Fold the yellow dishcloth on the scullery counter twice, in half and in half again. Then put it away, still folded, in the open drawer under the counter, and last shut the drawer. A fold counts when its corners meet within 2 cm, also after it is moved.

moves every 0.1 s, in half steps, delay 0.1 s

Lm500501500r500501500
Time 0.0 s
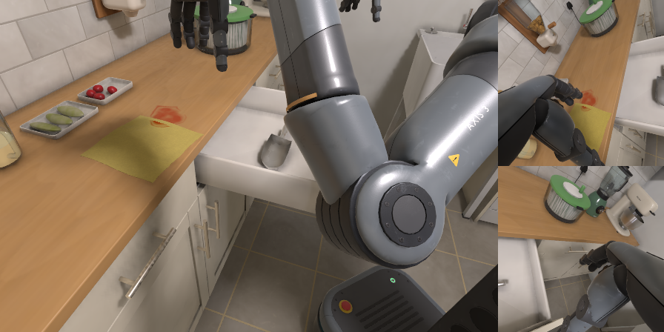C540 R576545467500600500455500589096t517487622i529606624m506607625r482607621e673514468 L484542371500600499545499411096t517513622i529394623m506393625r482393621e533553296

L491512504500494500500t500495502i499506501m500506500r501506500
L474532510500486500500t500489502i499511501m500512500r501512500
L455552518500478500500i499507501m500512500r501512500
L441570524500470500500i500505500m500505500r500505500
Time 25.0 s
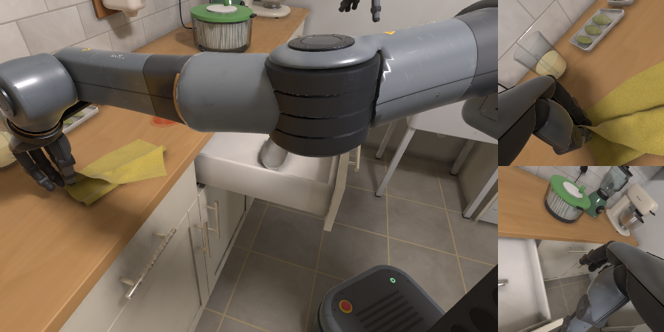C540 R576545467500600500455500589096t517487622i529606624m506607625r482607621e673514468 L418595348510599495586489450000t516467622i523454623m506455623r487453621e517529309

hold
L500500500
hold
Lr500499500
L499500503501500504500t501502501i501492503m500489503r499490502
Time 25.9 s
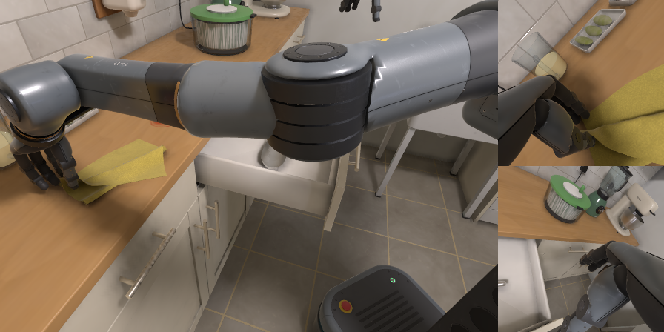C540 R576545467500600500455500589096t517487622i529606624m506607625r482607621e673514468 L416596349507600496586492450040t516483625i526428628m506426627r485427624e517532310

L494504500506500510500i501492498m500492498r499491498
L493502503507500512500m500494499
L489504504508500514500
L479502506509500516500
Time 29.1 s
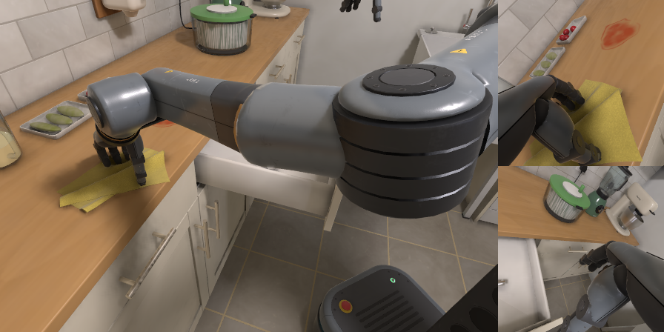C540 R577545468500600499455500589096t517487622i529606624m506607625r482607621e673513468 L444599359500600500567500426073t518495624i528407625m506405624r483407621e529530291

L505516470t500505499m500503501
L503512486t499505499m500504500
L502498495t499502500i500501500m500501500r500502500
L500484496t499495501i500504501m500502500r501506500
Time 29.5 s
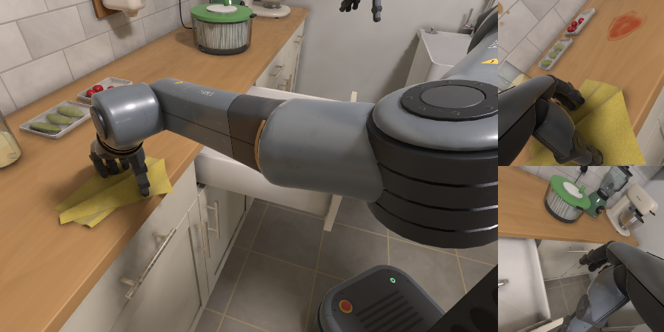C540 R576545467500600500455500589096t517487622i529606624m506607625r482607621e673513468 L445599353500600501571501430077t518500624i528407625m506405625r483407621e534530287

L499470498t499492501
L502464499t499500500i500499500r500498500
L503476501t500503499
hold
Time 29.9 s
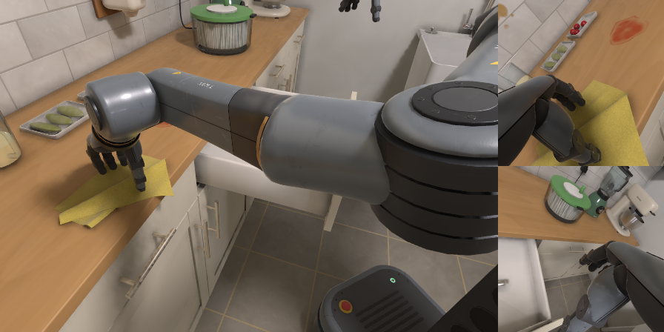C540 R576545467500600500455500589096t517487622i529606624m506607625r482607621e673513468 L445594352500600501572500430071t517495624i527410625m506407625r484411621e535529286

L499500503
R497500499 L497500499
L499500498
L504500499t500496500i500502500m500502500r500503500
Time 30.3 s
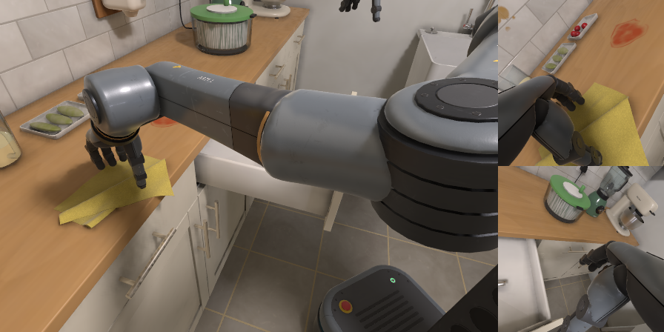C540 R576545467500600500455500589096t517487622i529606624m506607625r482607621e673513468 L445593353500600501571500430076t517499623i528408625m506407625r483407621e535529286

L511496496506498509500t500491500i499507500m500508500r501508500e523524482
L520492492513496516500t500487500i499511500m500512500r501512500e545538467
R502500499 L529490486520496522500t500488500i499511500m500512500r501512500
L535490484523496525500t500489500i499511500m500512500r501511500
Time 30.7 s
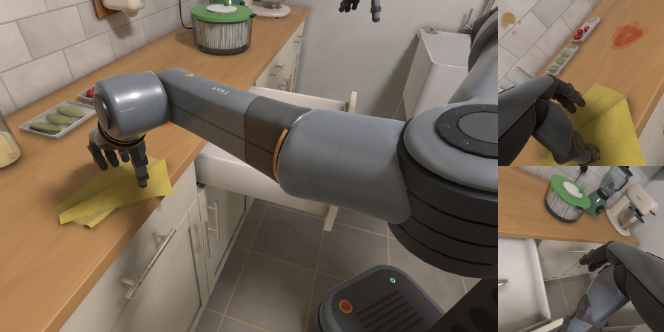C540 R576545468500600500455501589096t517487622i529606624m506607625r482607621e673513468 L447592352494600505572508431061t517491623i527414625m506414625r484415621e539533282

L538494483526496526500t500499500i500501500m500501500r500505500
L541496484524496527500t500495499i500503499m500502499r500504500
L543500483524496527500t500499500i500504500m500503500
L543504483526496526500t500501500i500501500m500501500
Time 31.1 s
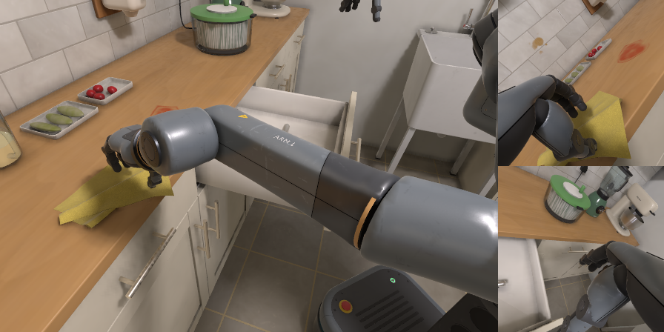C540 R576545467500600500455500589096t517487622i529606624m506607625r482607621e673513468 L455590349474594521570533437046t517483623i526422625m506422625r485424621e557543275

L541508484526496528500t500497500i500503500m500502500
L539512484524496527500t500499500m500501500
L532518487524496527500t500498500
L526528490524494527500t500494499i500504499m500503499
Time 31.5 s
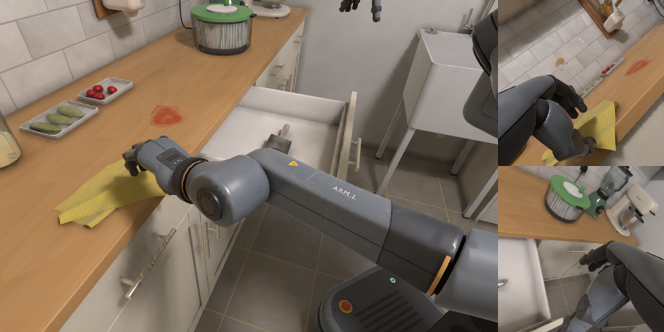C540 R576545467500600500455500589096t517487622i529606624m506607625r482607621e673513468 L463591346454581536562558447039t517481623i526426625m506425625r485426621e576554274

L519540493524494527500t500499500i500500501m500501500
L511548496524496527500t500501500i500499500
L505548496523496525500t500503501
L498544501520496522500
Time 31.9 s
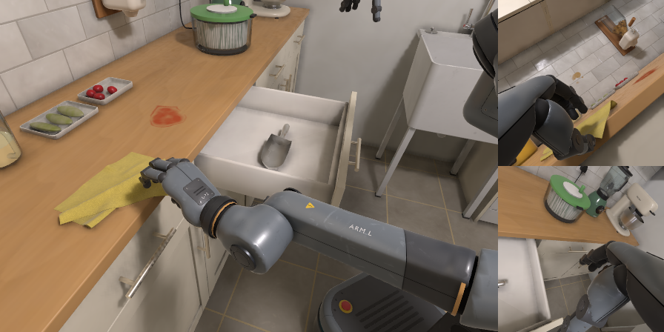C540 R576545467500600500455500589096t517487622i529606624m506607625r482607621e673513468 L467598345438563547549578461036t517479623i526427625m506426624r485426621e583559276

L487528512512498514500
L477514518507500506500
L471504520
L473500519
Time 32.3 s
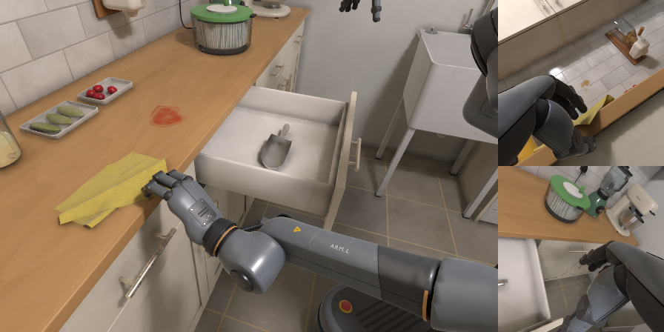C540 R576545467500600500455500589096t517487622i529606624m506607625r482607621e673513468 L464604347430550552540587471038t517481624i526426624m506426625r485426621e578564280

L484496513
hold
hold
hold
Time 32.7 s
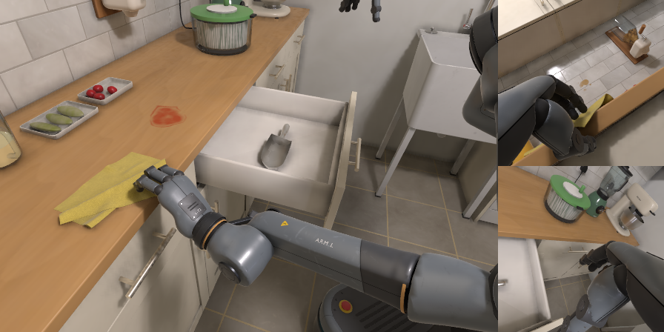C540 R576545467500600500455500589096t517487622i529606624m506607625r482607621e673513468 L460604350431550552541587471038t517481624i526426624m506426625r485426621e575566282

L501498497t500496500i500502500m500503500r500503500
L501496497t500494500i500504500m500505500r500505500
L504494499t500494500m500505500r500505500
L504494499t500495500i500504500m500505500r500505500
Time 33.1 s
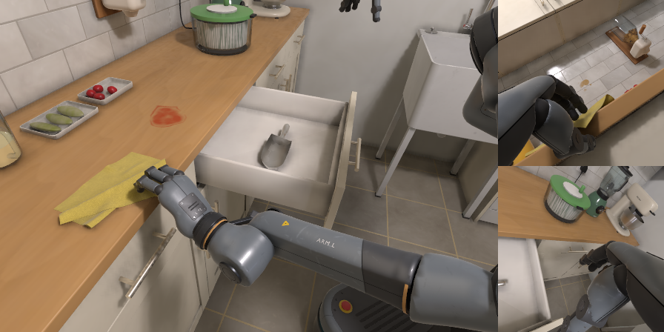C540 R576545467500600500455500589096t517487622i529606624m506607625r482607621e673513468 L461604349431550552541587471033t517478624i526428624m506429625r485428621e575566281

L504494499t500495500i500504500m500505500r500505500
L504494499t500501500i500504500m500505500r500505500
L502494499i500504500m500505500r500505500
L502494499i500504500m500505500r500505500
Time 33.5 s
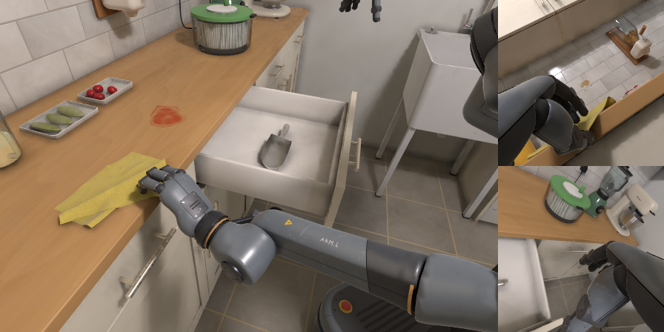C540 R576545467500600500455500589096t517487622i529606624m506607625r482607621e673513468 L461602349430550551541587471023t517473624i525433624m506435625r486435621e576566281

L504494499i500504500m500505500r500505500
L503494497i500504500m500505500r500505500
L503496497i500504500m500505500r500506500
L504498499i500504500m500505500r500506500
